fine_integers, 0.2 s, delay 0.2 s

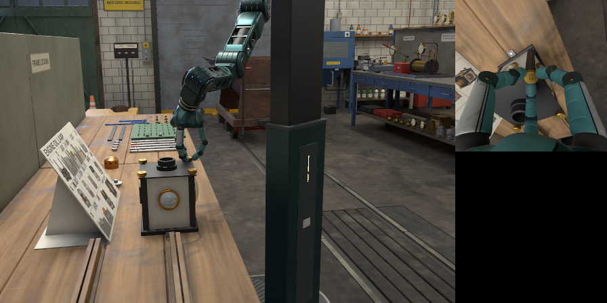R -70 486 184, 0 0 -100, -99 15 0, 19, tips 0 -18 151, 15 9 151, -16 9 151. Base. Camera -1084 1362 517, 68 -70 -23, -72 -69 -1
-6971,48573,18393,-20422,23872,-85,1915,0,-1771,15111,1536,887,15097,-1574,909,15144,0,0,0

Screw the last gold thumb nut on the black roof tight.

-6900,48656,18515,-19984,24272,-21,414,0,-674,14591,232,85,14390,-203,75,14403,1,0,2
